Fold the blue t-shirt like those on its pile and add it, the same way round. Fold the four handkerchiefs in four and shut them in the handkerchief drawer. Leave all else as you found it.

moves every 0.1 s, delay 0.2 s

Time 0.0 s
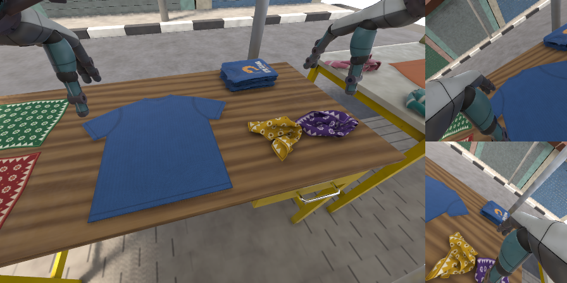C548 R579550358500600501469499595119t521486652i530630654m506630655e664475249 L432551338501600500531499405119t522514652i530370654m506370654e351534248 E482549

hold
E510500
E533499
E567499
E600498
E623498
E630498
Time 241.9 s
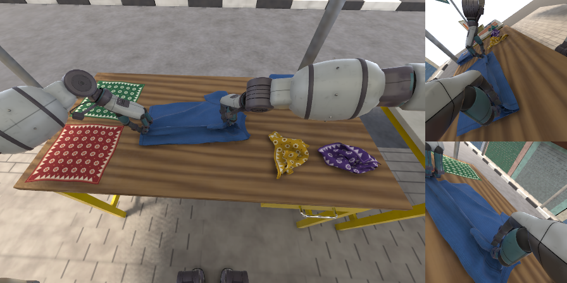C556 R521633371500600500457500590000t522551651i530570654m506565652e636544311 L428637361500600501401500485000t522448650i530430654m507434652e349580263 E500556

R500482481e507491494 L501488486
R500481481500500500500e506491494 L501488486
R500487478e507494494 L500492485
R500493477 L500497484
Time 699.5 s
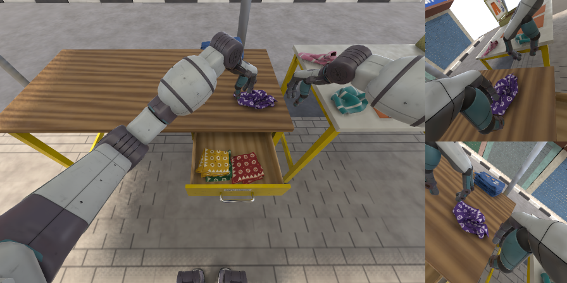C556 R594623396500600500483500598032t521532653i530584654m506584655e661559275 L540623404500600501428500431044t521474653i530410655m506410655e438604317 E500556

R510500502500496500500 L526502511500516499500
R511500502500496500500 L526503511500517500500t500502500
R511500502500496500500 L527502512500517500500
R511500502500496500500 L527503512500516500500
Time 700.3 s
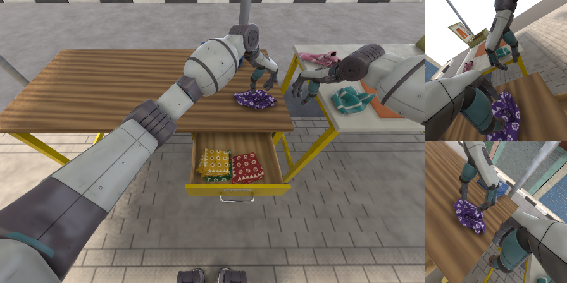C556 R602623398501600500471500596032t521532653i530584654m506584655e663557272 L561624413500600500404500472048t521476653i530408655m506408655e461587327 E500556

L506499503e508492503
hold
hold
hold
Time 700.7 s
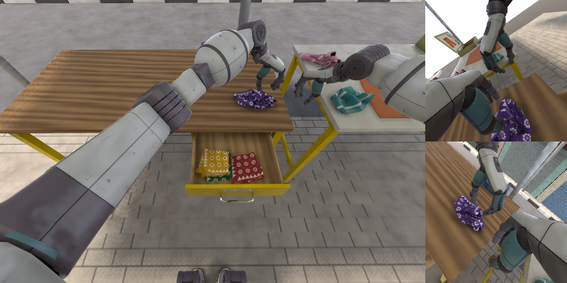C556 R605623398501600500467500594032t521532653i530584654m506584655e663557272 L568625417500600500401500487048t521476653i530408655m506408655e471577330 E500556

hold
R501501500 L501502500500501500500
hold
hold
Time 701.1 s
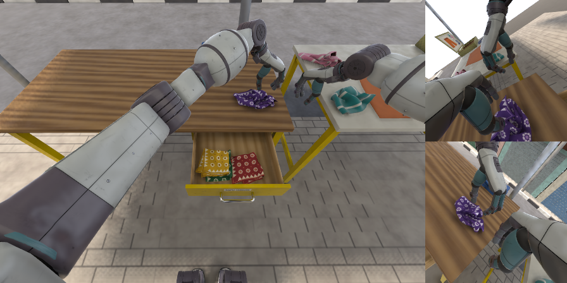C556 R605623398501600500467500594032t521532653i530584654m506584655e663557272 L568625417500600501401500486048t521476653i530408655m506408655e471577330 E500556

hold
L500510497500498500500t500498500i500501500m500501500e494503500
R500501500 L501520494499497500500t500494499i500504499m500503499e490506499
L501522494t500497500i500503500e492506499
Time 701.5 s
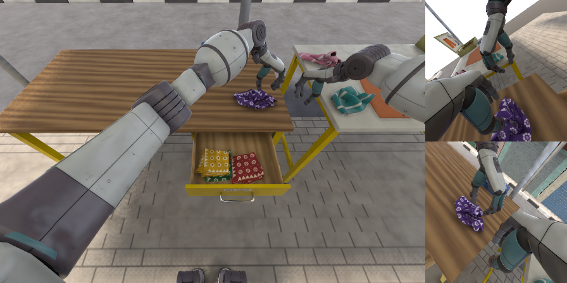C556 R605623398501600500467500594032t521532653i530584654m506584655e663557272 L568625417500600501401500487048t521476653i530408655m506408655e471577330 E500556

L501516497t500496500e496502500
L501512500t500501500e498499499
L500512500t500501500e500500499
R500500500 L500508499e499501500
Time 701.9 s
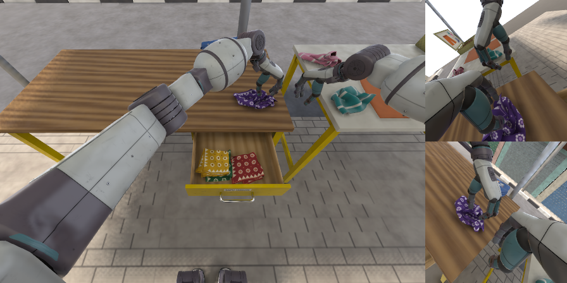C556 R605623398501600500467500594032t521532653i530584654m506584655e663557272 L569632415500600500401500485041t522472653i530411655m506411654e468579330 E500556

Le498501500
hold
Lt500499500i500502500
Lt500496500i500505500m500504500
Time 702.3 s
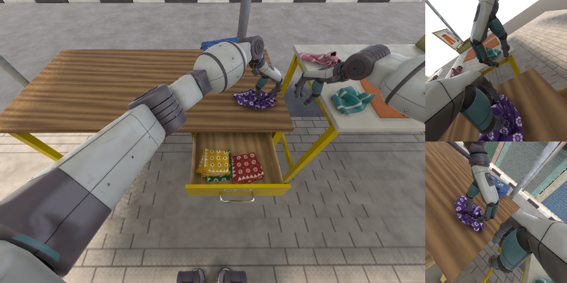C556 R605623398501600500467500594032t521532653i530584654m506584655e663557272 L568636414500600500401500485042t522473653i530411655m506411654e468579330 E500556

Li500505500e498496501
Lt500496500i500505500m500504500
L500500501t500497500i500505500m500504500
Lt500497500i500505500m500504500
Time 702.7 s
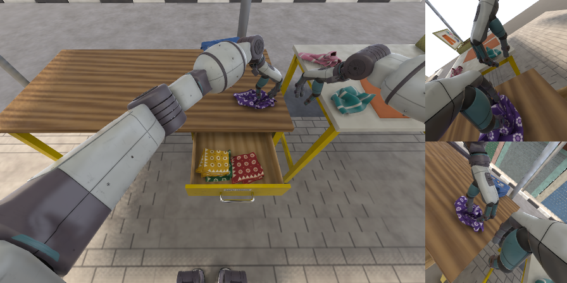C556 R605623398501600500467500594032t521532653i530584654m506584655e663557272 L569636414500600500401500485036t522470653i530415655m506414654e468578330 E500556

Lt500497500i500505500m500504500
Lt500497500i500505500m500504500
Lt499497500i500506500m500504500
Lt499496500i500506500m500504500
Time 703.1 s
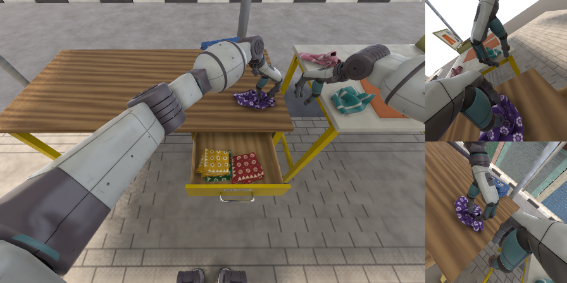C556 R605623398501600500467500594032t521532653i530584654m506584655e663557272 L569636415500600500401500485027t522467653i530421655m506418654e468578330 E500556

Lt500496500i500506499m500504500
Lt500496500i500506499m500504500
Lt500496500i500505500m500504500
Lt500496500m500504500
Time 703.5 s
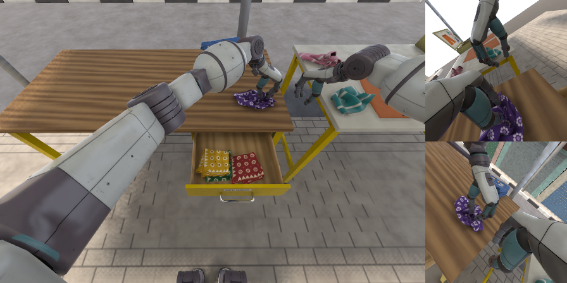C556 R605623398501600500467500594032t521532653i530584654m506584655e663557272 L569636415500600500401500485017t521463653i530428655m506423654e468578330 E500556

Lt500496500i500504500m500504500
Lt500496500i500505500m500504500
Lt500496500i500505500m500504500
Lt500496500i500505499m500504500
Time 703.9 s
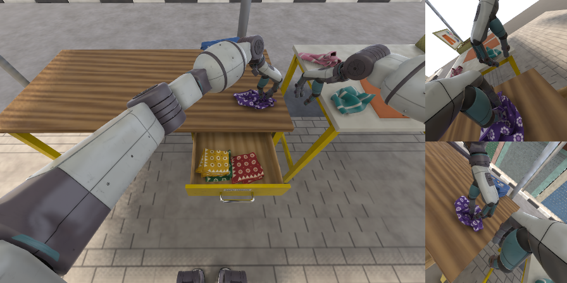C556 R605623398501600500467500594032t521532653i530584654m506584655e663557272 L569636415500600500401500485008t522458653i530433655m506428654e468578330 E500556

Lt500495500i500505499m500504500
Lt500494500i500504499m500505500
Lt500493500m500505500
Lt500498499m500505500
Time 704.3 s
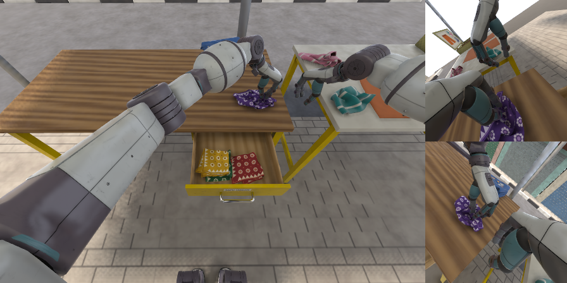C556 R605623398501600500467500594032t521532653i530584654m506584655e663557272 L569636415500600500401500485001t521456654i530436655m506432654e468578330 E500556

Lt501491497i499506498m500502499
Lt502480494i499513496m500506497
Lt503469489i499518492m501508495
Lt504467487i499521491m501509495
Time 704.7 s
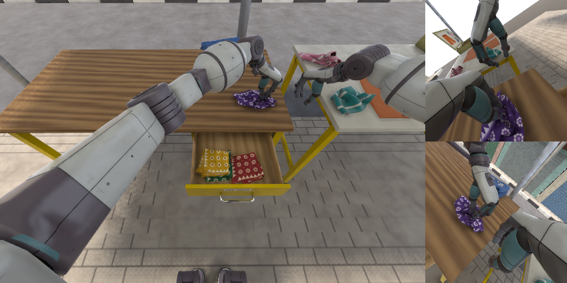C556 R605623398501600500467500594032t521532653i530584654m506584655e663557272 L569636415500600500401500485000t521456654i530437655m506436655e468578330 E500556

hold
Li497520491
Le496496502
hold
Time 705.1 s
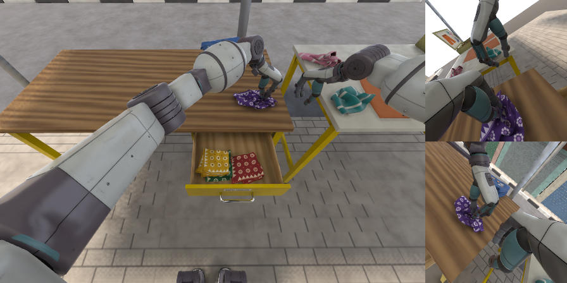C556 R605623398501600500467500594032t521532653i530584654m506584655e663557272 L569636415500600500401500485000t519453654i529438655m506436654e468578330 E500556

Le496493503
hold
Le497493502
hold
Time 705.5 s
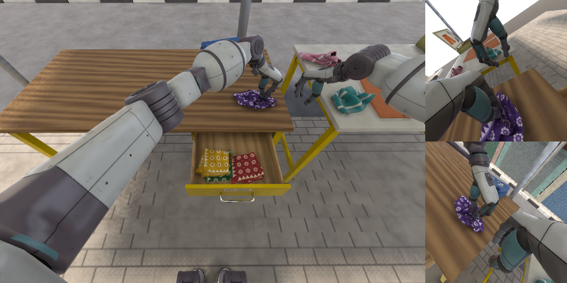C556 R605623398501600500467500594032t521532653i530584654m506584655e663557272 L569636414500600500401500484000t518453654i528437655m506436654e467576331 E500556

L500499500e497494502
Le497494502
hold
Le498494502
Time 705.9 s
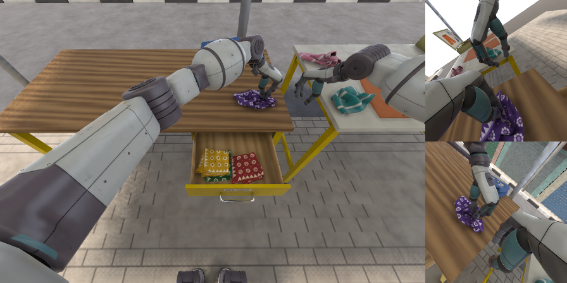C556 R605623398501600500467500594032t521532653i530584654m506584655e663557272 L569636415500600500401500484000t518453654i528437655m506436654e466574332 E500556

L500500500
Le498493502
hold
hold
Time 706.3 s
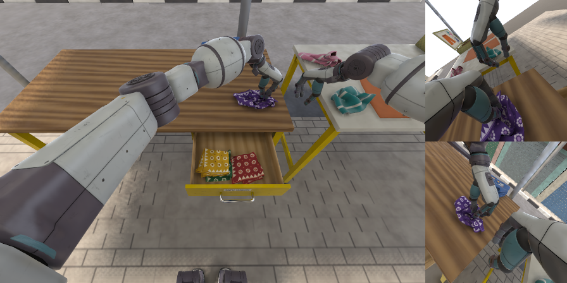C556 R605623398501600500467500594032t521532653i530584654m506584655e663557272 L569635415500600500401500484000t518453654i528437655m506436654e465571333 E500556

hold
hold
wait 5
L498492500e494490503
L497484500e489484504
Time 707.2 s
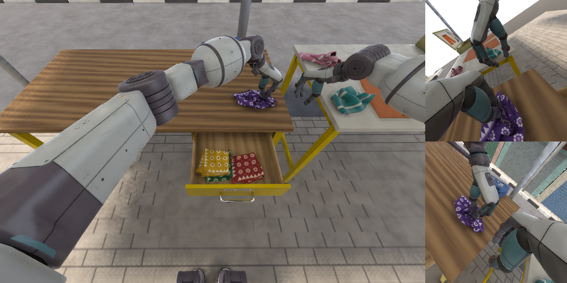C556 R605623398501600500467500594032t521532653i530584654m506584655e663557272 L569636415500600500401500484000t518453654i528437655m506436654e465570333 E500556

L495478500e488486505
L495481498e489492503
L491480499e485492503
L487480500
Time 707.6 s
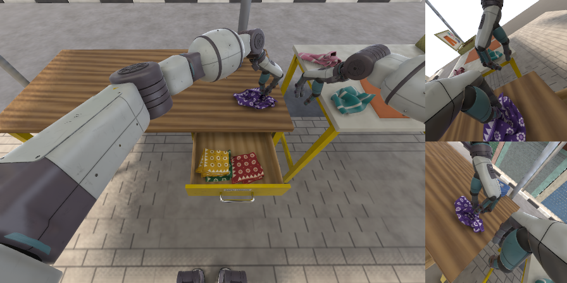C556 R605623398501600500467500594032t521532653i530584654m506584655e663557272 L567629414500600500401500484000t518453654i528437655m506436654e462566335 E500556

L484481500
L483482499e479488503
L484481499e479485502
L483481499
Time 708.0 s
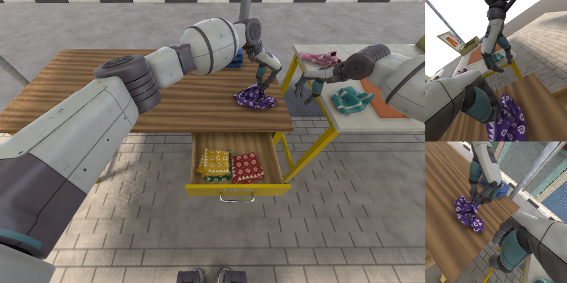C556 R605623398501600500467500594032t521532653i530584654m506584655e663557272 L562621414500600500401500484000t518453654i528437655m506436654e455562336 E500556

L482482499500502500500
L479485499500503500500
L478485499499504500500
L478484499499504500500
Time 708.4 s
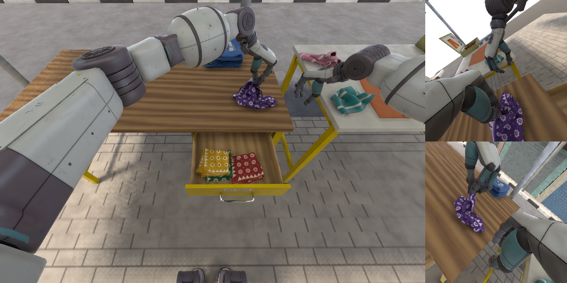C556 R605623398501600500467500594032t521532653i530584654m506584655e663557272 L554614414500600501401500486000t518453654i528437655m506436654e446558337 E500556

L478484498500504500500
L480485499500504500500
L487490500
hold
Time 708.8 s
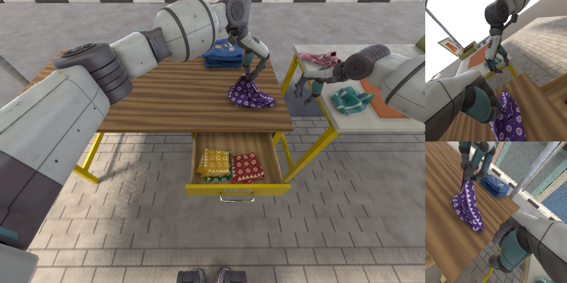C556 R605623398501600500467500594032t521532653i530584654m506584655e663557272 L545607413500600501400500491000t518453654i528437655m506436654e438556337 E500556

hold
hold
hold
hold
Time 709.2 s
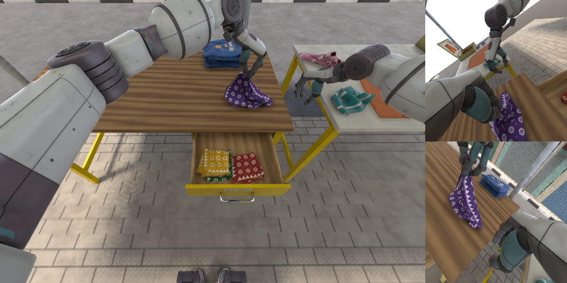C556 R605623398501600500467500594032t521532653i530584654m506584655e663557272 L543606413500600500400500493000t518453654i528437655m506436654e436556337 E500556

hold
hold
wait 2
R497498500499502503500t500499500i500501500 L495486500500498500500e493489501
R495496500499503506500m500501500 L490473500499495500500e487482501
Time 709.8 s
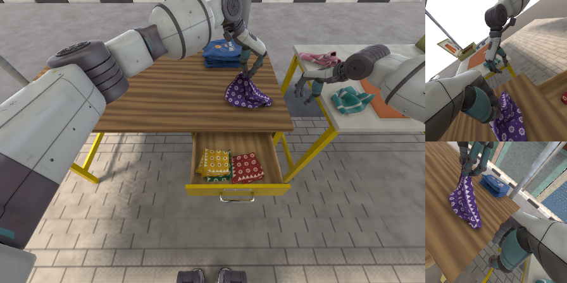C556 R605623398501600500467500594032t521532653i530584654m506584655e663557272 L543606413500600500400500493000t518453654i528437655m506436654e436555337 E500556

R493495500498504506500 L487464501500494500500e484479501
R493496500498504506500 L487467500499494500500e486483500
R493496501498505507500 L488466502499494500500e486482499
R494496501498505507500t500498500i500501500m500501500 L488467502500493500500
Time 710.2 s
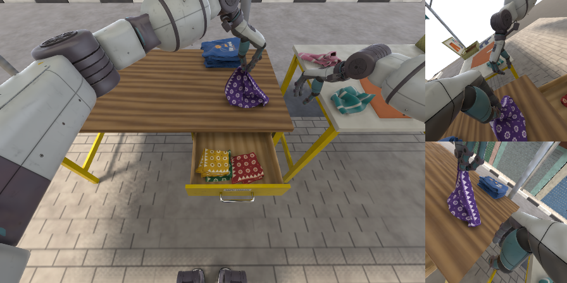C556 R603622398495600499471500596033t521531653i530585654m506585655e663557272 L540597413500600500401500487000t518453654i528437655m506436654e432550337 E500556

R488496500498504508500t500497500i500502500m500502500 L485472501500492501500
R482494501499504509500 L480474501500491500500
R479493501499505510500 L478475502500490500500
R479493501498505511500e499500502 L477476502500489500500
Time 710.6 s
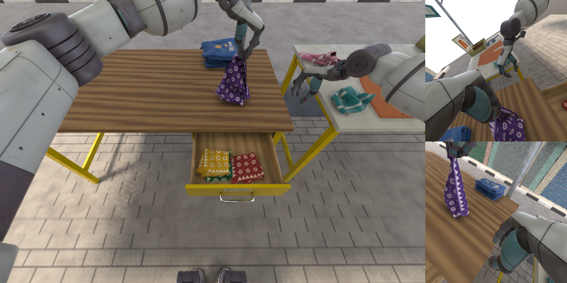C556 R599620398484599496477500597036t521530653i530586654m506586655e663558272 L534583414500600500403500477000t518453654i528437655m506436654e425542336 E500556

R479493501498505511500 L479475502499489500500
R480494501499505510500 L478477502499490500500e480483494
R479494501499505510500 L479477502500490500500
R479493501499505511500 L478476501500490500500
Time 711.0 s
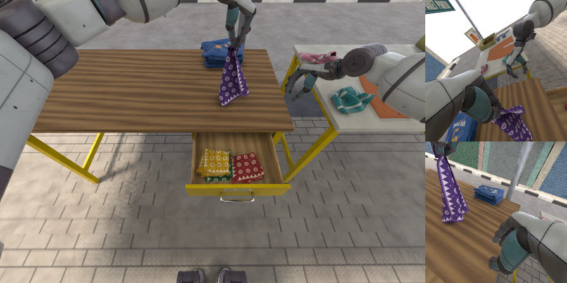C556 R590617399469595496484499599038t521528653i530587655m506587655e662558273 L525573415500600499407500463000t518453654i528437655m506436654e416537334 E500556

R479494500498505511500 L478476501500489500500
R479495500498504511500 L478477501500489500500
R477495501499504510500 L476483501500489500500
R476496501500503509500 L474490501500489500500e480489491
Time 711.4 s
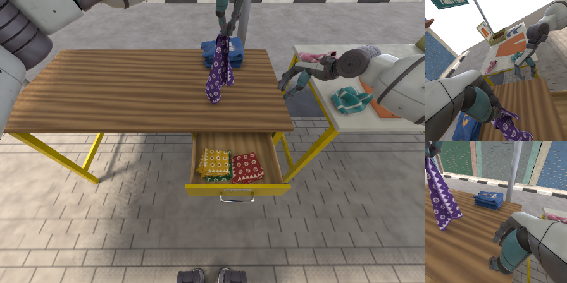C556 R580614399455589497491499600038t521528653i530587655m506587655e661560274 L516563415500600499414500449000t518453654i528437655m506436654e408530332 E500556

R476498500500503508500 L473494501500488500500
R476498501500503509500 L472494500500488500500
R476499500500503509500 L473495500500488501500
R476498500500503509500 L473494501500488501500
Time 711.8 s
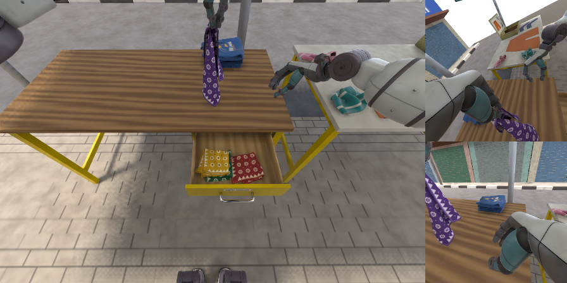C556 R570612399443582498496500600038t521528653i530587655m506587655e660563275 L505558416500600499424500436000t518453654i528437655m506436654e400526328 E500556

R476498500500503509500e496505504 L473493500500488500500e481492489
R476497501501503509500e496505505 L472494500500488500500e481492488
R475497501501502509500 L472493500500488500500e483492489
R474498500500502509500 L473495500500488500500e485493490
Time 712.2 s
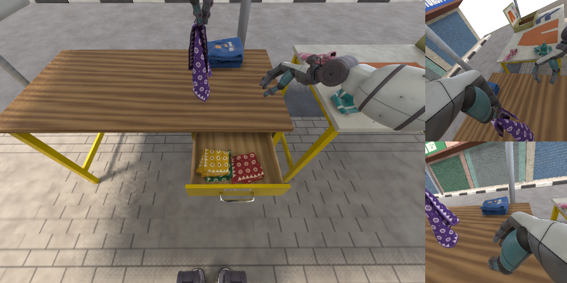C556 R559612399433574500500500600038t521528653i530587655m506587655e658566277 L494556416500600499436500423000t518453654i528437655m506436654e392524323 E500556

R475498501500503509500 L473494501500488500500
R476499500500503508500 L473494500500488501500
R476499500500503508500 L473494500500488501500
R477497501500503508500 L475494500500489500500
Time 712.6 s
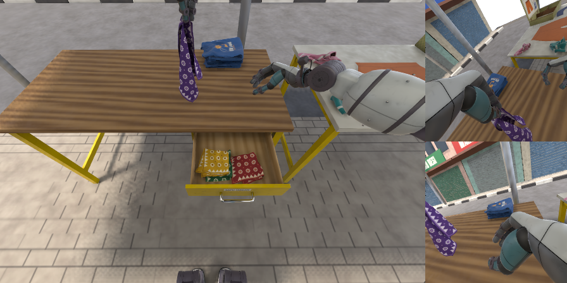C556 R549610400424565503504499600038t521528653i530587655m506587655e656570279 L483553416501600499450500413000t518453654i528437655m506436654e385521319 E500556

R485499500500502506500 L483497500500493500500
hold
hold
hold
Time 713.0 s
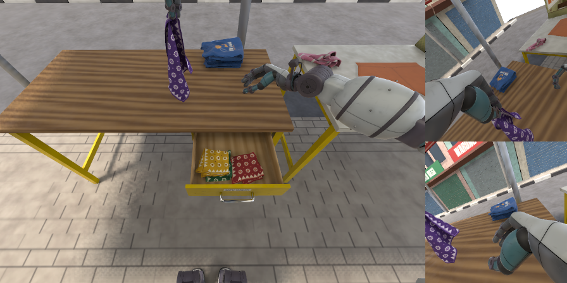C556 R540609400418557506507500600038t521528653i530587655m506587655e653575281 L473551416501600500464500407000t518453654i528437655m506436654e380520315 E500556

hold
hold
L499499501
L499499501
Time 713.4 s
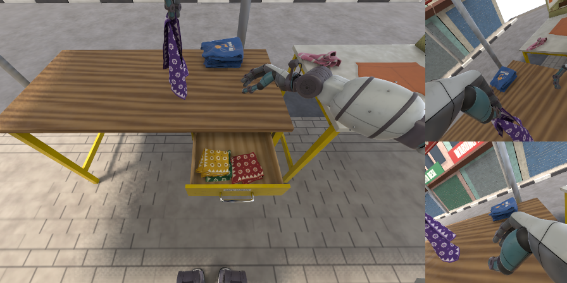C556 R539609400418557506507500600038t521528653i530587655m506587655e653575280 L473551416500600500464500407000t518453654i528438655m506437654e379520315 E500556

hold
hold
hold
hold
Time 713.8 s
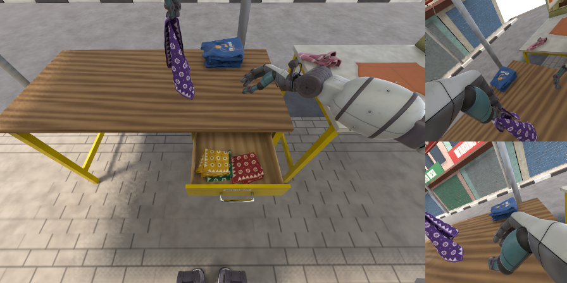C556 R540609400418557506507500600038t521528653i530587655m506587655e653575280 L472551416500600500464500407000t518453654i528437655m506437654e380520315 E500556

hold
hold
hold
hold
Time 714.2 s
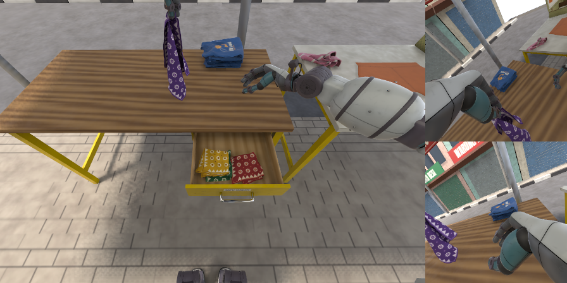C556 R540609400418557506507500600038t521528653i530587655m506587655e653575280 L472551416500600500464500407000t518453654i528437655m506437654e380520315 E500556

hold
hold
hold
hold
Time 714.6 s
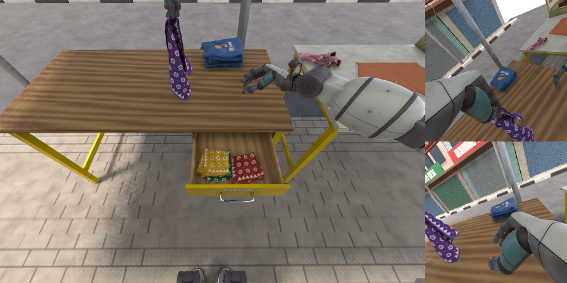C556 R540609400418557506507500600038t521528653i530587655m506587655e653575280 L472551416500600500464500407000t518453654i528437655m506437654e380520315 E500556

hold
hold
hold
hold
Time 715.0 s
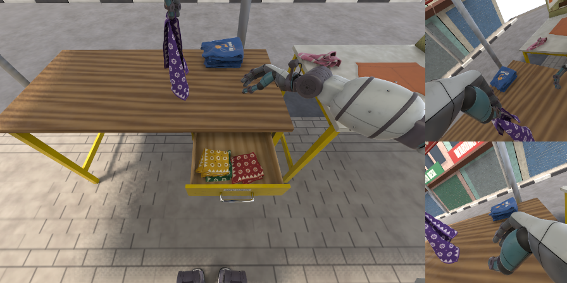C556 R540609400418557506507500600038t521528653i530587655m506587655e653575280 L472551416500600500464500407000t518453654i528437655m506437654e380520315 E500556

hold
hold
hold
hold
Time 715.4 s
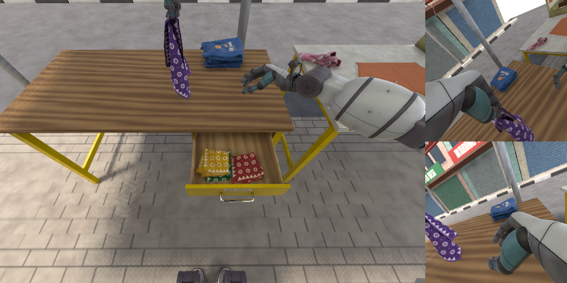C556 R540609400418557506507500600038t521528653i530587655m506587655e653575280 L472551416500600500464500407000t518453654i528437655m506437654e380520315 E500556

hold
hold
hold
hold
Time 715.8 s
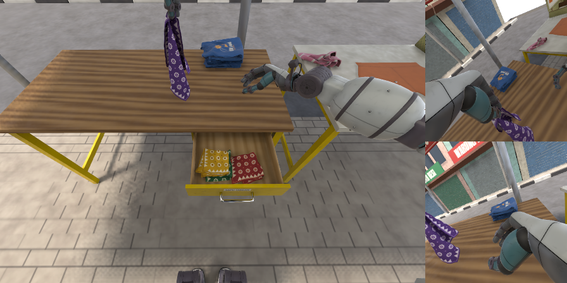C556 R540609400418557506507500600038t521528653i530587655m506587655e653575280 L472551416500600500464500407000t518453654i528437655m506437654e380520315 E500556

hold
hold
hold
hold
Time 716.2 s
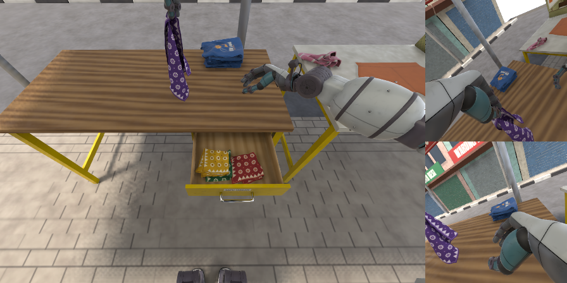C556 R540609400418557506507500600038t521528653i530587655m506587655e653575280 L472551416500600500464500407000t518453654i528437655m506437654e380520315 E500556

hold
hold
hold
hold
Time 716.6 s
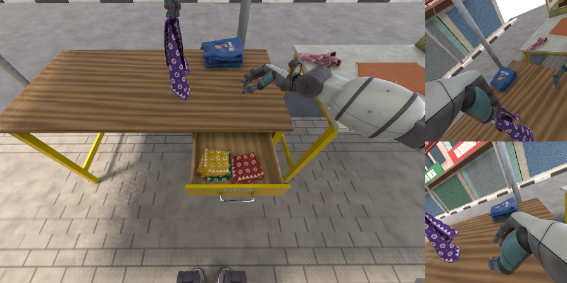C556 R540609400418557506507500600038t521528653i530587655m506587655e653575280 L472551416500600500464500407000t518453654i528437655m506437654e380520315 E500556

hold
hold
hold
hold
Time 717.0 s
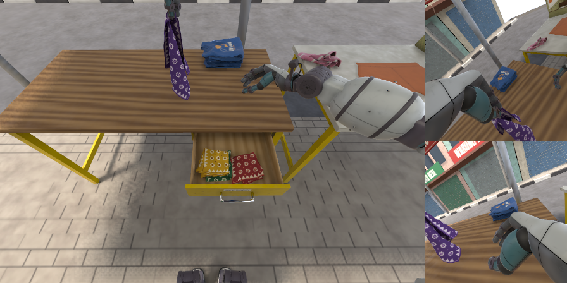C556 R540609400418557506507500600038t521528653i530587655m506587655e653575280 L472551416500600500464500407000t518453654i528437655m506437654e380520315 E500556

hold
hold
hold
hold
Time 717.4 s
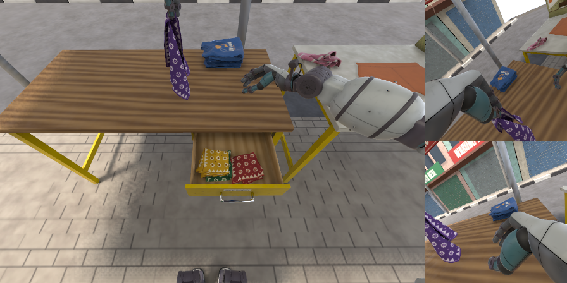C556 R540609400418557506507500600038t521528653i530587655m506587655e653575280 L472551416500600500464500407000t518453654i528437655m506437654e380520315 E500556

hold
hold
hold
hold
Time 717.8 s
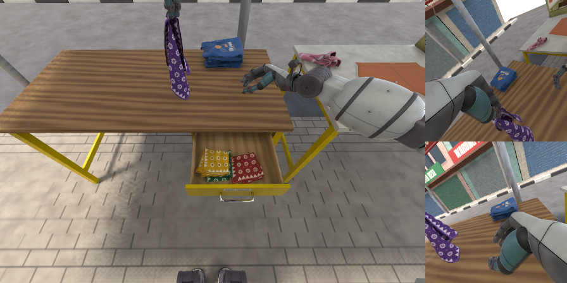C556 R540609400418557506507500600038t521528653i530587655m506587655e653575280 L472551416500600500464500407000t518453654i528437655m506437654e380520315 E500556

hold
hold
hold
hold
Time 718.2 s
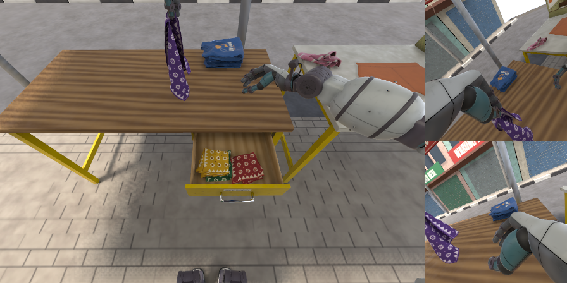C556 R540609400418557506507500600038t521528653i530587655m506587655e653575280 L472551416500600500464500407000t518453654i528437655m506437654e380520315 E500556

hold
hold
hold
hold
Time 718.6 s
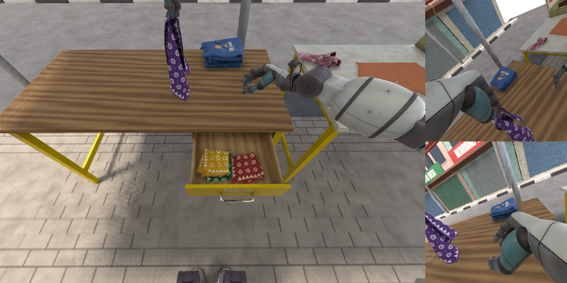C556 R540609400418557506507500600038t521528653i530587655m506587655e653575280 L472551416500600500464500407000t518453654i528437655m506437654e380520315 E500556

hold
hold
hold
hold
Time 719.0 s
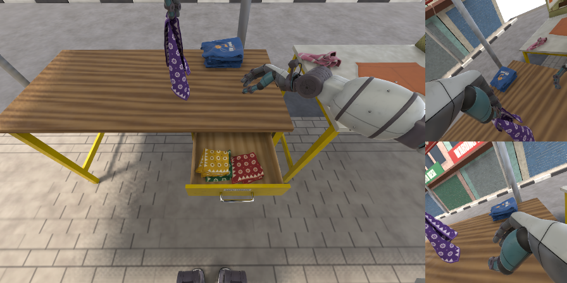C556 R540609400418557506507500600038t521528653i530587655m506587655e653575280 L472551416500600500464500407000t518453654i528437655m506437654e380520315 E500556

hold
hold
hold
R488494499501505502500
R476487497501510504500
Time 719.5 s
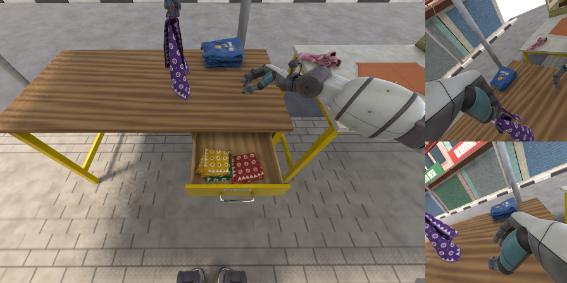C556 R540609400418557506507500600038t521528653i530587655m506587655e653575280 L472551416500600500464500407000t518453654i528437655m506437654e380520315 E500556

R466483496502513506500
R463480496502515507500
R461480496502516508500
R460478497503517508500e459554505
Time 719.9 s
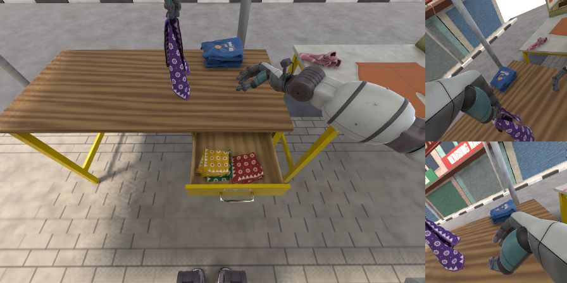C556 R531604400417553516518499598038t521528653i530587655m506587655e649583280 L472551416500600500464500407000t518453654i528437655m506437654e380520315 E500556

R460483500503517507500
R460493507504516507500
R460502512504516507500
R460506514504516506500e430549506
